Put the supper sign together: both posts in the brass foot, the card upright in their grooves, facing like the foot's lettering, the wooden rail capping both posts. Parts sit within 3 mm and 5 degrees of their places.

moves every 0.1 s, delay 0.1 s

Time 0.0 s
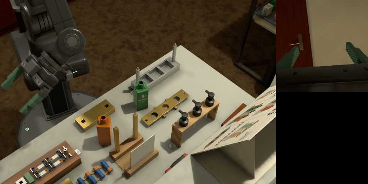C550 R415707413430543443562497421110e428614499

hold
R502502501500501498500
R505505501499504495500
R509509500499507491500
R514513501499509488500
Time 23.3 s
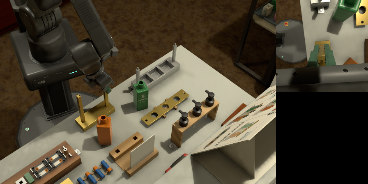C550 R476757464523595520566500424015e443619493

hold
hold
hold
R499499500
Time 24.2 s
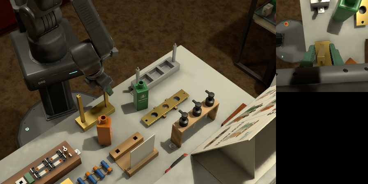C550 R476756464523595520566500425034e442618493

R491466493
R491458490499500501494
R499461481497500503500
R511472471495499506500
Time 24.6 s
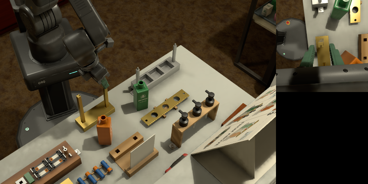C550 R473742461523596519566500424034e434614501

R523487463493499509500
R530497460491500510500
R532501459490500510500
R532500459490500510500
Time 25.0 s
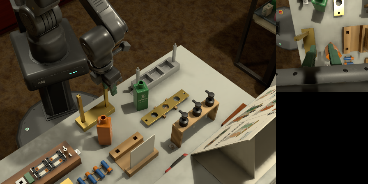C550 R485737443508599507566500425028e442617497

R532500458490500511500
R532500459490499511500
R532501459490499510500
R530502459490500510500
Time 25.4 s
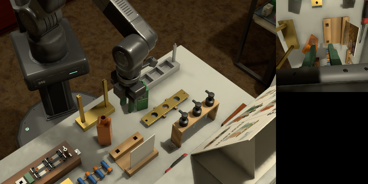C550 R497737427494600495567500426028e453623490

R526509459490500511500
R521515462490499510500
R513517471492499508500
R506514482494500505500
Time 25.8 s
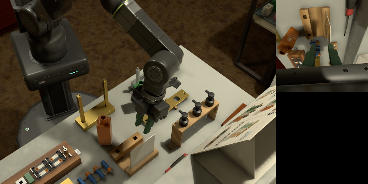C550 R508742409477595480567501426028e470637479

R501508492
hold
hold
hold
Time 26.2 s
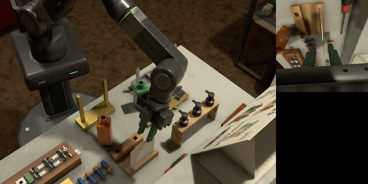C550 R509744407476594478567500426028e472639478

hold
hold
R498499500
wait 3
R496508499500500500492
